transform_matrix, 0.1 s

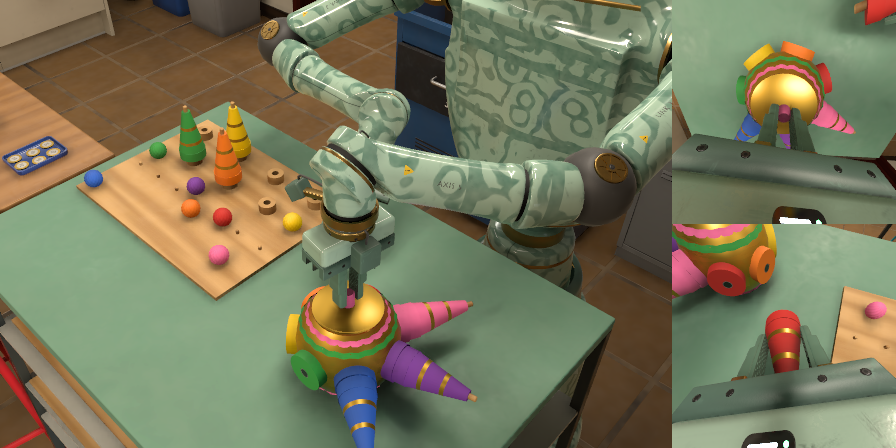R 431 -127 934, 72 19 -66, 43 -88 21, 45. L 573 23 1015, 1 -2 -100, -98 18 -1, 16. Base. Camera 1050 469 1700, -54 -53 -65, -69 72 -2
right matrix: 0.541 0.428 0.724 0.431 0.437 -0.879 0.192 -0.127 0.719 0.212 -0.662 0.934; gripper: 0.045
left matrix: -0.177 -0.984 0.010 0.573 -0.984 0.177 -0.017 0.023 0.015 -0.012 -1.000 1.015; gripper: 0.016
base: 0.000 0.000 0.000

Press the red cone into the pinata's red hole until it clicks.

right matrix: 0.403 0.403 0.822 0.422 0.290 -0.908 0.303 -0.087 0.868 0.116 -0.482 0.927; gripper: 0.042
left matrix: -0.173 -0.985 0.011 0.573 -0.985 0.173 -0.015 0.023 0.013 -0.013 -1.000 1.011; gripper: 0.000
